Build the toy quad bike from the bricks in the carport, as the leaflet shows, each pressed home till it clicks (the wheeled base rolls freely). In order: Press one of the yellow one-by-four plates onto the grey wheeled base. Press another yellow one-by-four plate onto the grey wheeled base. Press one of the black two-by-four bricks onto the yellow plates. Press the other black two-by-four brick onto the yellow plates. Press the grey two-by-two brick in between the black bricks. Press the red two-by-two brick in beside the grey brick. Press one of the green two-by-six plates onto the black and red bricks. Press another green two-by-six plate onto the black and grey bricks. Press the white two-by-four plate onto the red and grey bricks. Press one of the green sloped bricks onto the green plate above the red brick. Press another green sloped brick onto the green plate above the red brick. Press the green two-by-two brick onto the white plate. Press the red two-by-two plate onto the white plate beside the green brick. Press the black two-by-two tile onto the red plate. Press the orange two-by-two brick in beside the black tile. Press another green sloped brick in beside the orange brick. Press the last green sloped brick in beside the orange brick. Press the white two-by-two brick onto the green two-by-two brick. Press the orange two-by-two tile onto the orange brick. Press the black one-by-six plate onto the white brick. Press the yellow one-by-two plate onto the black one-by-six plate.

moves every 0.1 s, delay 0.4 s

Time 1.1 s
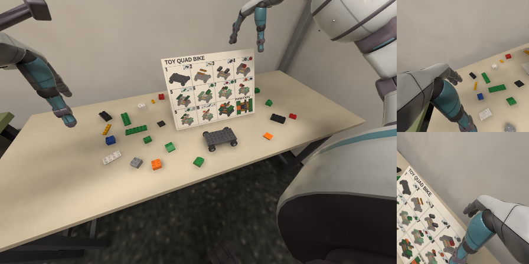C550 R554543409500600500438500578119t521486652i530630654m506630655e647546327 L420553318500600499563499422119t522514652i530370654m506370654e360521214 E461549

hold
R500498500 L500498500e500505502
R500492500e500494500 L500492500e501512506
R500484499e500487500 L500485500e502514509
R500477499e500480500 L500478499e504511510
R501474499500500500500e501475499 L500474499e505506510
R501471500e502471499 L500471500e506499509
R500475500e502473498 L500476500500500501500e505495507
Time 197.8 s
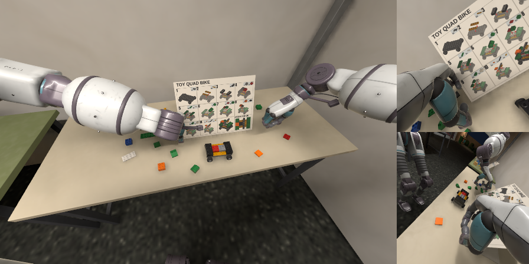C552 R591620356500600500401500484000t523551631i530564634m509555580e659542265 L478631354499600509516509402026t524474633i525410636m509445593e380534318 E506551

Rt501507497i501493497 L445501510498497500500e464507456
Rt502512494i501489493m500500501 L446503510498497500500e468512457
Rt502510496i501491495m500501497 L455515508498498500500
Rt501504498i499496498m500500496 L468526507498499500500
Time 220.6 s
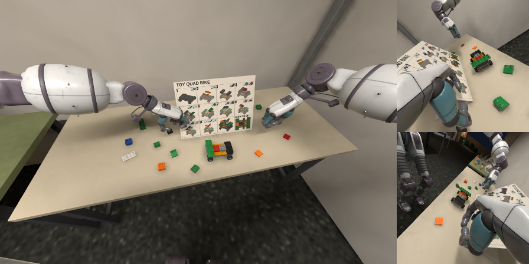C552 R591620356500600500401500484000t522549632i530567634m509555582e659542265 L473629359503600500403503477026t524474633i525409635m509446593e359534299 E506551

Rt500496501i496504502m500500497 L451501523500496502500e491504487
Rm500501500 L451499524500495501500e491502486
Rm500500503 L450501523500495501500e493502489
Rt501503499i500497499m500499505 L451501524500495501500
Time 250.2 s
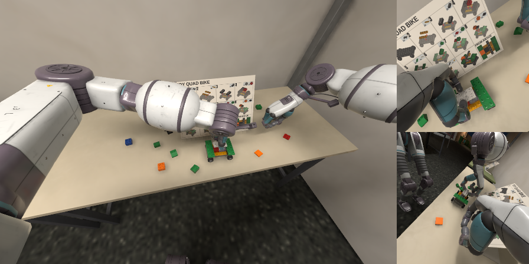C552 R591620356500600500401500484000t522549632i529566635m509555579e659542265 L528634337506598481514480403013t525466634i526420636m509444579e415555334 E506551

Rt502505498i500495498m500500496 L499502500501501499500
Rt501500500i496501501m500500496 L498504500502502499500
Rt500497502i495505503m500500497 L497506500
Rm500501500 L499505500
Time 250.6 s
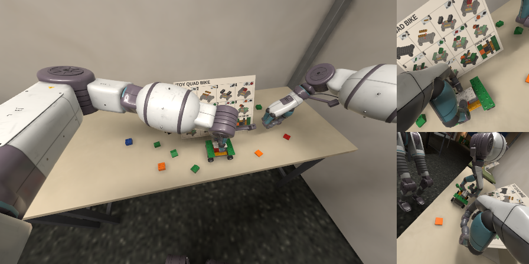C552 R591620356500600500401500484000t523551630i532564633m509555583e659542265 L528635337506598481514481403013t525466634i526420636m509444579e415557334 E506551

Ri499502500m500500503 L500505501
Rt501503498i501497498m500500505 L501505501
Rt502508496i502492495 L500504500
Rt502512494i502489494m499500500
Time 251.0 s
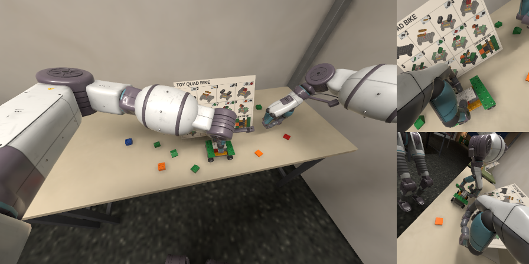C552 R591620356500600500401500484000t523549632i530566635m509555579e660542265 L527637337507598483512482402013t525466634i526420636m509444579e414557333 E506551

Rt501508496i500493496m500500496
Rt500502499i496499500
Rt500497501i495504502m500500497
Rt501496501i497504502m500501499
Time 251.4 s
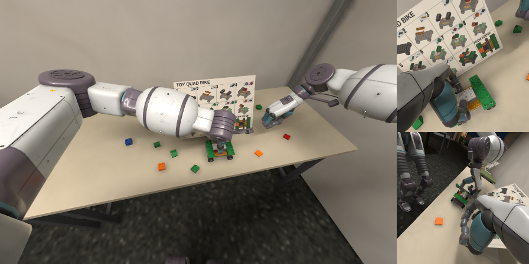C552 R591620356500600500401500484000t523551631i532564633m509555583e659542265 L527638337507598483512482402013t525466634i526420636m509444579e414559333 E506551

Rm500500502 L500501500
Rt501500500i500500499m500499504 L500502500
Rt501506497i501494496m500499504
Rt502512495i501489494m500500502
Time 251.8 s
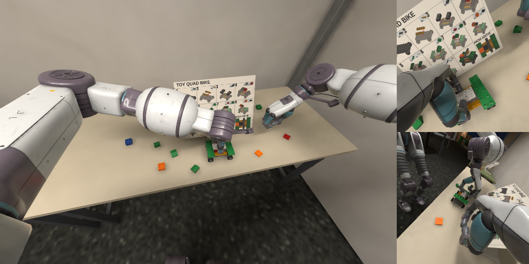C552 R591620356500600500401500484000t522550631i530566634m509555579e659542265 L527638337507598483512482402013t525466634i526420636m509444579e414559333 E506551

Rm500501498
Rt501505498i499496498m500500496
Rt500499500i496501501m500500496 L500501500
Rt500497501i496504502m500501497 L500499500
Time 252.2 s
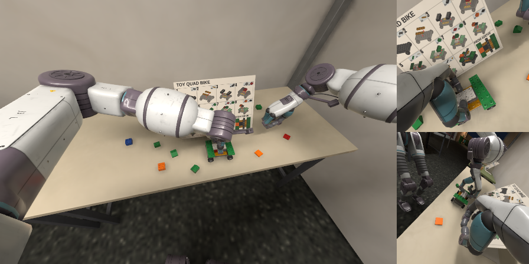C552 R591620356500600500401500484000t523550631i531565633m509555583e659542265 L527639337507598483512482402013t525466634i526421635m509444579e414559333 E506551

Rt500497501m500501501 L500497500
Rm500500504 L501497500
Rt500503498i500497498m500499505 L502499501
Rt501509496i501491495 L503500501
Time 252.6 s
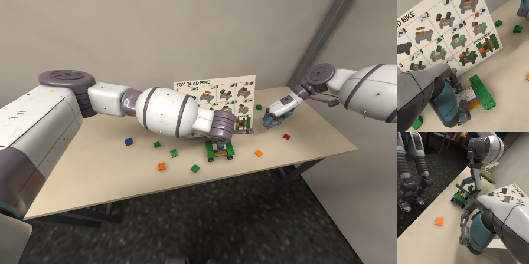C552 R591620356500600500401500484000t523550631i531565634m509555579e659542265 L527639337507598483512482402013t525466634i526421635m509444579e414559333 E506551

Rt502512494i501489493m500500499 L503501500
Rt502507497i501493497m500500496 L502503500e502499501
Rt501502499i498499499 L501504499e501499501
Rt500497501i495504502m500500497
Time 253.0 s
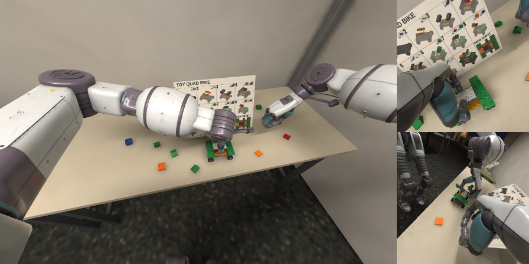C552 R591620356500600500401500484000t523550631i530566634m509555583e659542265 L528638338507598483512482402013t525466634i526421635m509444579e414559333 E506551

Rt500497501m500501499 L500500498
Ri499502501m500500502 L500499497
Rt501500500i500499500m500499505
Rt501506497i501494497 L500500501
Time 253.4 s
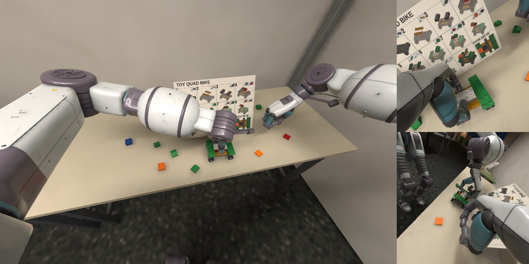C552 R591620356500600500401500484000t523551631i532565634m509555579e659542265 L529639337507598483512482402013t525466634i526421635m509444579e415558333 E506551

Rt502511495i501489494m500500501
Ri501490494m500501497 L500500500t500484493
Rt501505498i499496498m500500496 L500500498502500499500
Rt501500500i496501501m500500497 L500501497505500497500
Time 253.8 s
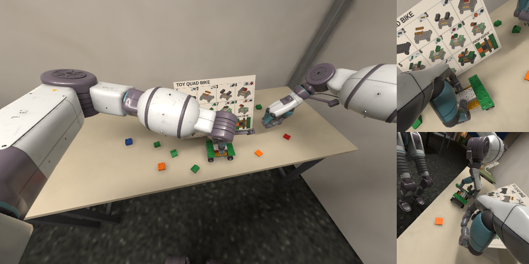C552 R591619356500600500401500484000t523549632i530566635m509555582e659542265 L528639337507598483512482402013t525466634i526421635m509444579e415559333 E506551

Rt500497501i496504502m500501497 L500502498508501496500
Rm500501501 L499502498509501496500
Rm500500504 L499502498509500497500e498502499
Rt501503499i501497498m500499506 L499502499508500497500
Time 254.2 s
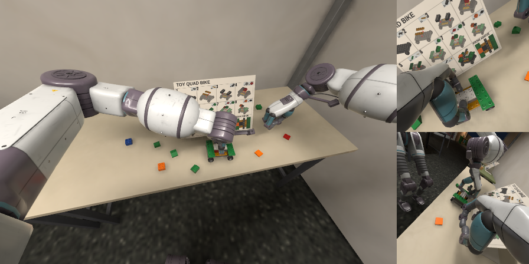C552 R591620356500600500401500484000t523551631i532564634m509555580e659542265 L529639337508599485512484402013t524466634i526421635m509444579e415559333 E506551

Rt502509496i501492495m500499503 L500502500507500497500
Rt502512494i501489493m500500499 L499503501
Rt501507496i500493496m500500496 L499503502
Rt501502499i497499500 L499505502
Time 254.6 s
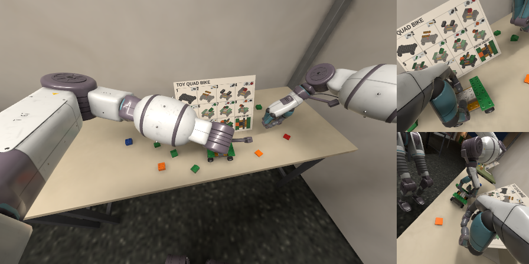C552 R591620356500600500401500484000t523549632i530567635m509555581e660542265 L529639337513599497510496401013t524466634i526421636m509444579e413561332 E506551

Rt500497501i495505502m500500497 L500506502
Rt500497501m500501499
Rm500500502
Rt501500500i500499500m500500504 L499504501
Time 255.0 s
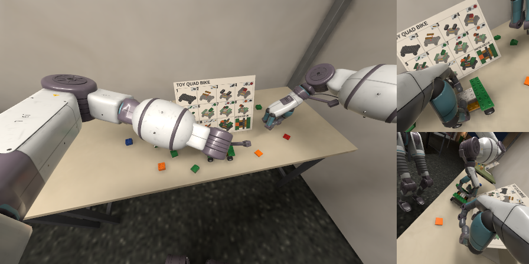C552 R591620356500600500401500484000t523552631i534563633m509555581e659542265 L529640337515599501510500401013t524466634i526421635m509444579e413562332 E506551

Rt502506497i501494497m500499504
Rt502511495i501489494m500500501 L500503502
Rm500501498
Rt501505498i498496498m500500496
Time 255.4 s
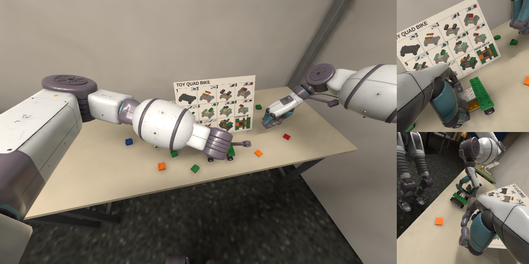C552 R591620356500600500401500484000t523549632i530567635m509555580e659542265 L529640337515599502510500401013t524466634i526421635m509444579e413562332 E506551

Rt501500500i496502501m500500497
Rt500497501i496504502m500501497
Rt500497501m500501501
Rm500500503 L500502501
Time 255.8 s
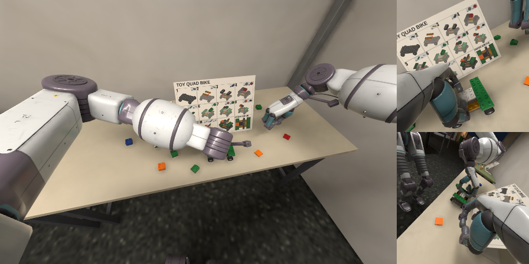C552 R591620356500600500401500484000t523552631i534562633m509555581e659542265 L529640337515599501510500401013t524466634i526421635m509444579e413562332 E506551

Rt501501499i500498499m500499505 L500500500
Rt502507497i501493496 L500498499
Rt502512494i501489493m500500501 L500496499
Rt502509496i501492495m500500497 L500496500
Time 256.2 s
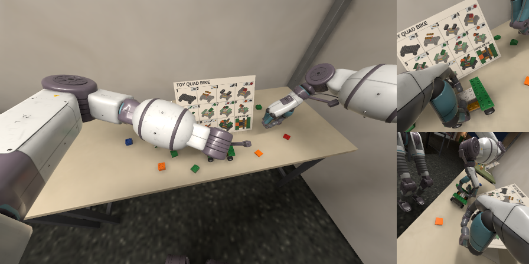C552 R591620356500600500401500484000t523549632i530567635m509556579e659542265 L529640337515599501510500401013t524466634i526421635m509444579e413562332 E506551

Rt500504498i498497498
Rt500499500i496502501m500500497 L500499500
Rt500497501i497504502m500501497
Rt500497501m500500501
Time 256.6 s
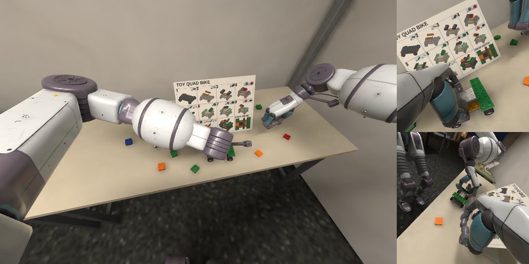C552 R591620356500600500401500484000t523551631i533563633m509555583e659542265 L529639336515599501510500401013t524466634i526421636m509444579e413562332 E506551

Rm500500503
Rt501504498i500495497m500499505 L500501500
Rt502510495i501490494m500500502 L500503500
Rt502512494i501489493m500500499 L500504500
